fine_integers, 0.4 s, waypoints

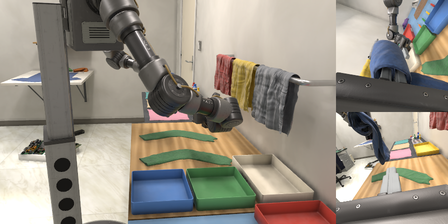R 437 -202 208, 12 99 -9, 99 -12 0, 0. L 385 -25 310, 1 -100 -4, -10 4 -99, 4. Base. Camera -136 -1211 537, 38 88 -28, 92 -39 1
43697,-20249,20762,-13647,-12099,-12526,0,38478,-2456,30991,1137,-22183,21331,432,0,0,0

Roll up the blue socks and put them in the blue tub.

43675,-20253,20782,-13647,-12097,-12525,0,38478,-2443,30918,-2529,-23989,22221,300,-1,0,-1
